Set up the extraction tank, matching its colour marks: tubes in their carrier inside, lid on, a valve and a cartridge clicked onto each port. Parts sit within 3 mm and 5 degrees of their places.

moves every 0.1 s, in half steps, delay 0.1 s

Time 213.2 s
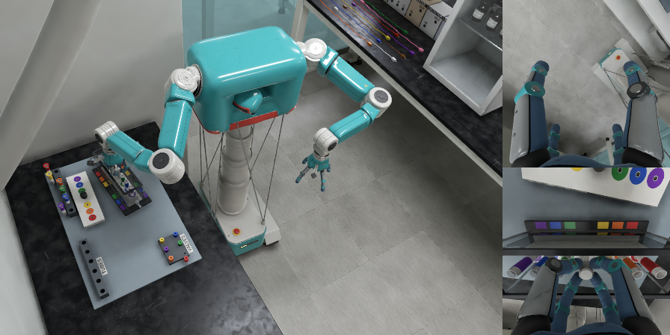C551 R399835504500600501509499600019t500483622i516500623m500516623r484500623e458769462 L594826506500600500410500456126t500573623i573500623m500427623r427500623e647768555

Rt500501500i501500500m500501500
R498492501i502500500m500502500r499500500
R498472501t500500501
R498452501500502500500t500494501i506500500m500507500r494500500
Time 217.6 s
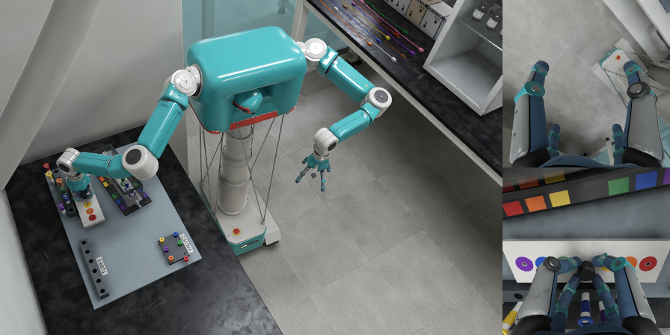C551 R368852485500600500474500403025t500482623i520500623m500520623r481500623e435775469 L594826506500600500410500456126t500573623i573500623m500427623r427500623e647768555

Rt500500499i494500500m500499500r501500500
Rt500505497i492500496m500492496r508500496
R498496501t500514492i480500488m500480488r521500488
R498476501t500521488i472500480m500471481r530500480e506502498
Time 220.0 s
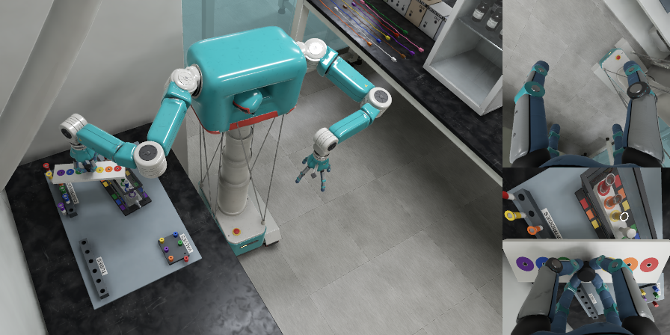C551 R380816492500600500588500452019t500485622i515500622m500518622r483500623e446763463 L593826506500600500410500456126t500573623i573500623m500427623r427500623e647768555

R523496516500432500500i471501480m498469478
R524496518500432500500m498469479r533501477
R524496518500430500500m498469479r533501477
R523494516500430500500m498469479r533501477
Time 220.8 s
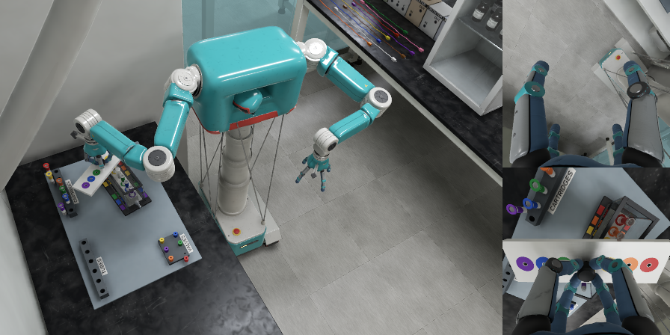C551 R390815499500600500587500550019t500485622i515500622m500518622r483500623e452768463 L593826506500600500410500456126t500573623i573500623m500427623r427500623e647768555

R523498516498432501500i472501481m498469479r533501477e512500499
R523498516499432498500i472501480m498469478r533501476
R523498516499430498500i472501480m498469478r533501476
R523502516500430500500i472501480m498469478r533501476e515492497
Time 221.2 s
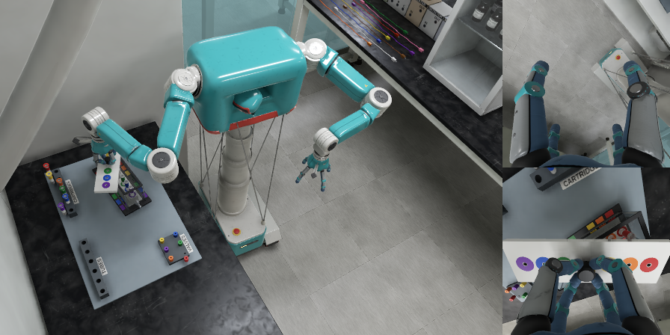C551 R394816502500600500557500582019t500485622i515500622m500518622r483500623e455769462 L593826506500600500410500456126t500573623i573500623m500427623r427500623e647768555

R523504516500434500500t499520488i472501481m498469479r533501477e514486496
R518510512500444500500t499520488i472501481m498469479r533501477e512502499
R511514509500458500500t499520488i472501481m497469479r533501477
R504510507500476500500t499520488i472501481m497469479r533501476
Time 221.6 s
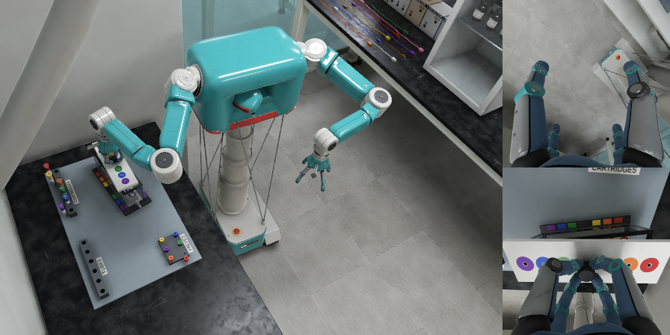C551 R399819504500600500512500599019t500485622i515500622m500518622r483500623e458770462 L593826506500600500410500456126t500573623i573500623m500427623r427500623e647768555

Rt499520488i472501481m497469479r533501476
Rt499520488i472501481m497469479r533501476
Rt499520488i472501481m497469479r533501476
R500496500t499520488i472501481m497469479r533501476
R499500498499500498500t499520488i472502481m497469479r533501476
R501504497498500497500t499520488i472502481m497469479r533501476
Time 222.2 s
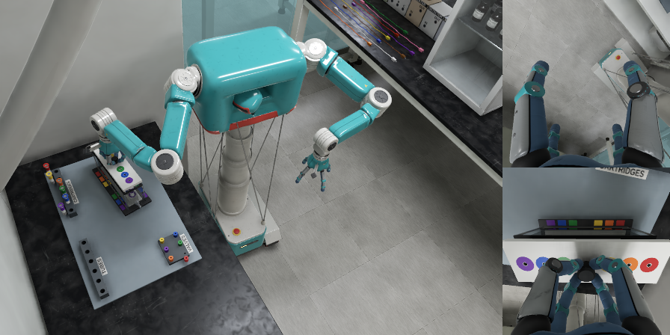C551 R399819505500600500509500600019t500485622i515500622m500518622r483500623e458770463 L593826506500600500410500456126t500573623i573500623m500427623r427500623e647768555

R501506497t499520488i472502481m497469479r533501476
R500508500t499520488i472502481m497469479r533501476
R498508501t499520488i472502481m497469479r533501476
R499508503t499520488i472502481m497469478r533501475
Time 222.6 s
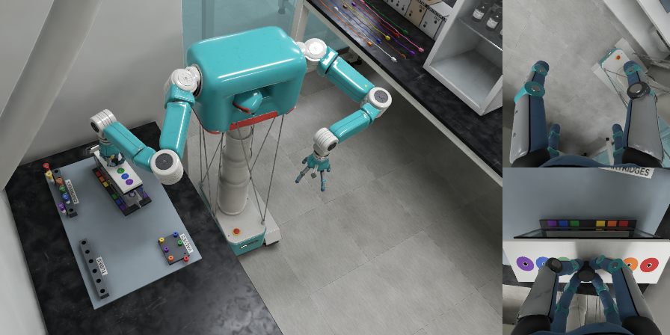C551 R399821504501600500509500600019t500485622i515500622m500518622r483500623e458771463 L593826506500600500410500456126t500573623i573500623m500427623r427500623e647768555

R499508503t499520488i472502481m497469478r533502475
R500508500t499520488i472502481m497469478r533502475
R500506500t499520488i472502481m497469478r533502475
R501508502t499520488i472502481m497469478r533502476
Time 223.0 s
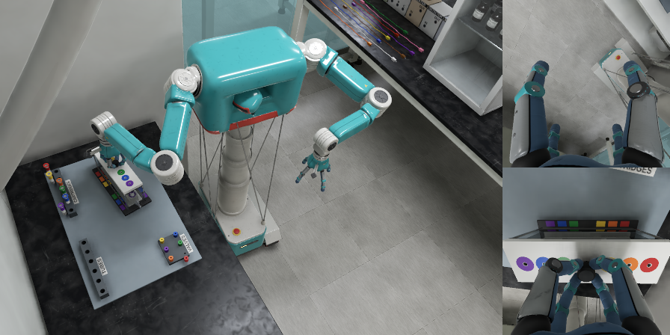C551 R399824504501600500509500600019t500485622i515500622m500517622r483500623e458772463 L594826506500600500410500456126t500573623i573500623m500427623r427500623e647768555

R499512503t499520488i472502481m497469479r532502476
R498498501t499520488i472502481m497469479r532502476
Rt499520488i472502482m497469480r532502477
Rt499520488i472502481m497469479r533502476
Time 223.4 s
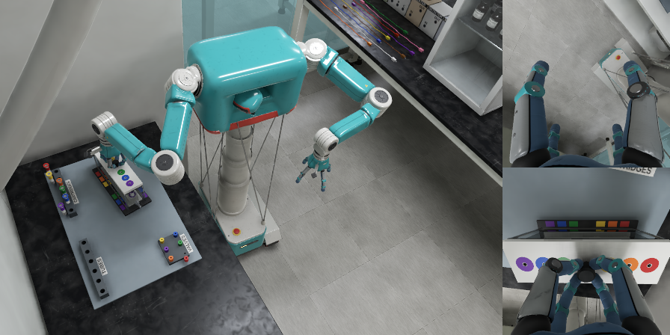C551 R399824504501600499509500600019t500485622i515500622m500517622r483500623e458772463 L594826506500600500410500456126t500573623i573500623m500427623r427500623e647768555

Rt499520488i473502482m497469479r533502477
Rt499520488i472502481m497469478r533502476
Rt499520488i472502481m497469478r533502476
R498496501t499520488i472502481m497469478r533502476
Ri473502482m496469479r533502477
Rt499520488i473502481m496469478r533502476
Rt499520488i473502481m496469478r533502476
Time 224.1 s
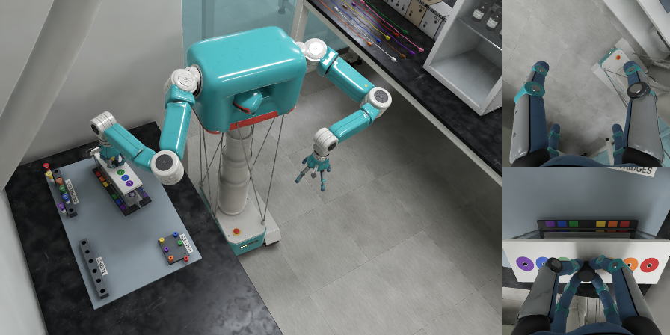C551 R399824504501600500509500600019t500485622i515500622m500518622r483500623e458772463 L594826506500600500410500456126t500573623i573500623m500427623r427500623e647768555

Rt499519489i474502483m498470480r532502478
R500498500t500509495i486501493m498484492r517501491
Rt500499500i500500501m500500501r500500501
Rt500498500i501500500m500501500r499500500
Rt500497500i503500500m500502500r498500500
Rt500497500i503500499m500503499r497500499
Ri503500499
Rt500498500m500503500
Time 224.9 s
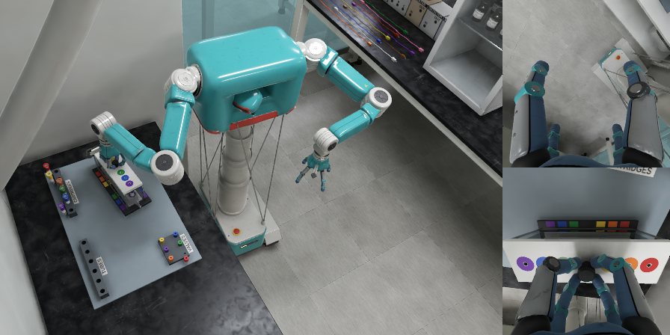C551 R399824504501600500509500600026t500481622i518500623m500520623r480500623e458772463 L594826506500600500410500456126t500573623i573500623m500427623r427500623e647768555

R499498503m500501500r499500500
Rt500496500i504500500m500502500r497500500
Ri504500501m500502500r497500500
Rt500496501i504500501m500502501
Rm500502501
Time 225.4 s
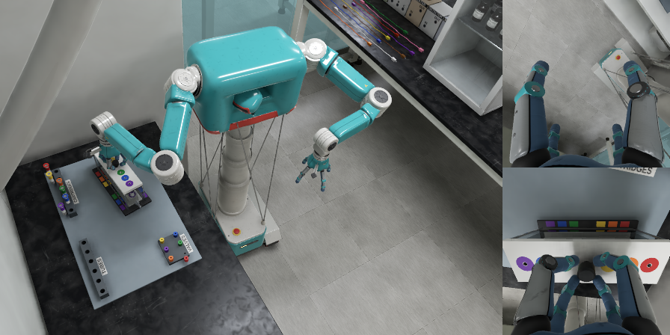C551 R399824504501600500509500600034t500476623i523500623m500524623r476500623e458772463 L594826506500600500410500456126t500573623i573500623m500427623r427500623e647768555

Re498488497
Re493468493
Re493456490
R498490501t500502500i499500500m500498500r501500500e490454492
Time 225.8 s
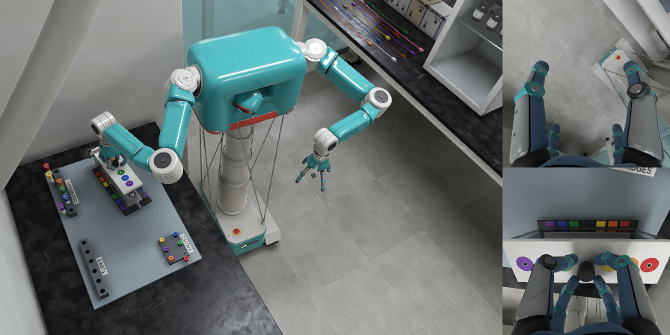C551 R399824504501600499509500600036t500475623i524500623m500525623r475500623e457769462 L593826506500600500410500456126t500573623i573500623m500427623r427500623e647768555

R501470502t500506498i492500498m500491497r508500498
R507452493500502500500t500502500i499500500m500498500r501500500
R527444472t500507498i491500497m500491497r509500497
R547456452500504500500t500500501i500500501m500500501r500500501
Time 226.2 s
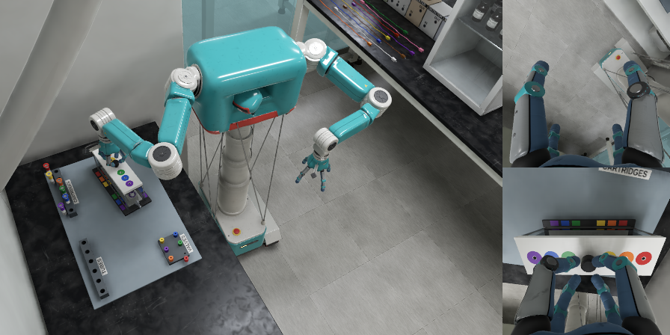C551 R401815501502600500510500600027t500479623i521500622m500520622r479500622e460759460 L593826506500600500410500456126t500573623i573500623m500427623r427500623e647768555

R562486435500504500500t500499501i501500501m500502501r499500501
R570512428500504500500t500497501
R570526425500504500500m500503501e616516527
R570528425500504500500
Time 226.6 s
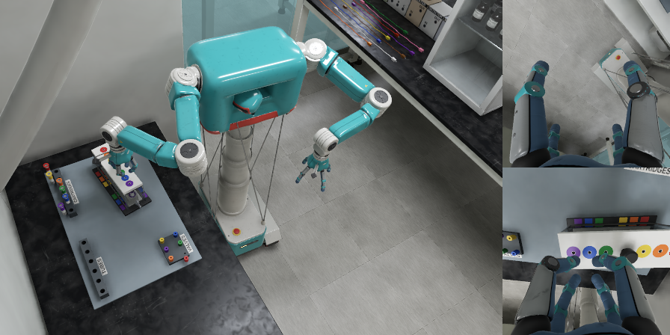C551 R415816486501600500513500599029t500478623i521500623m500521623r479500623e484757464 L594826506500600500410500456126t500573623i573500623m500427623r427500623e647768555

R571530427500504500500
R570528425498504501500
R569528426498504501500
R569528426500504500500
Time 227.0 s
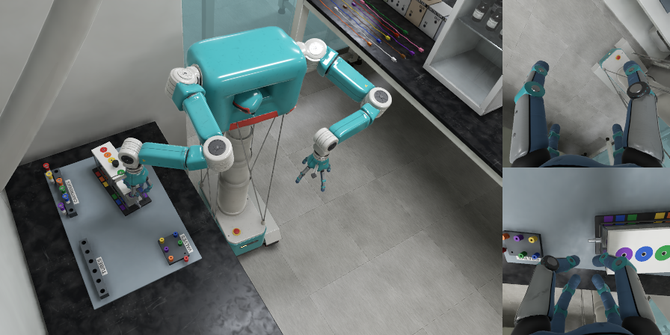C551 R429822472500600500515500599030t500478623i521500623m500522623r479500623e499758470 L594826506500600500410500456126t500573623i573500623m500427623r427500623e647768555

R570528428500504500500
R571528427500504500500
R570528425500506500500e534496526
R569528426e524490518
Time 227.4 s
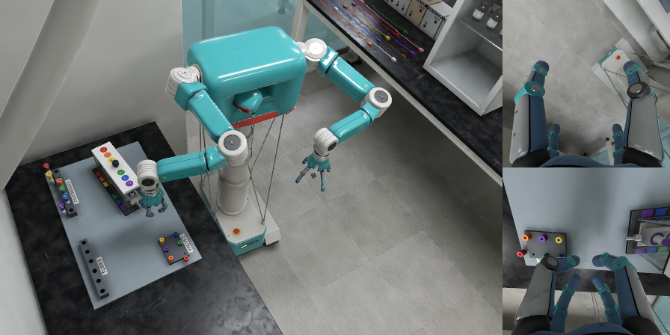C551 R444829455500600500518500598030t500478623i521500623m500522623r479500623e510759478 L594826506500600500410500456126t500573623i573500623m500427623r427500623e647768555

R569528426500504500500e512476507
R570528425498504501500e507476503
R570526425498504501500
R567530427500504500500
